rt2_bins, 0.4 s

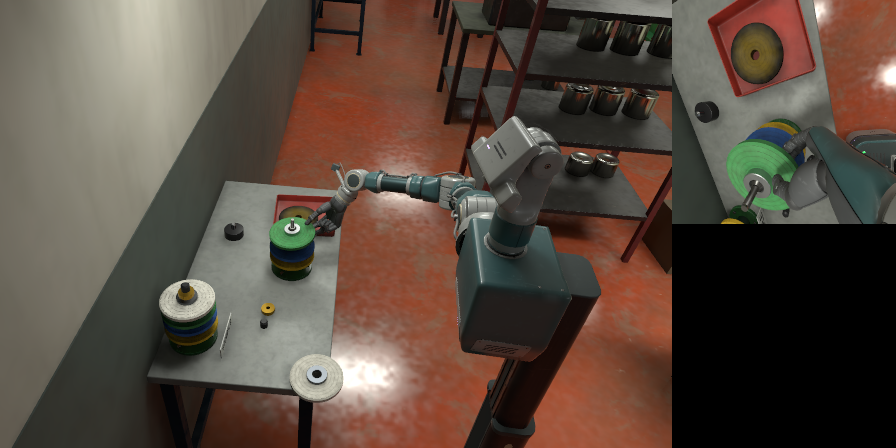R 501 -539 172, 76 55 -34, -15 -37 -92, 31, tips 17 35 122, 21 79 127, 4 83 125, -10 40 66, -22 39 60. Base. Camera 315 764 1246, 6 -78 -63, -99 -13 6

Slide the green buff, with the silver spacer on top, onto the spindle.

0 121 123 114 133 124 128 163 128 128 128 128 136 127 128 126 129 128 128 128 128 128 128 128 128 128
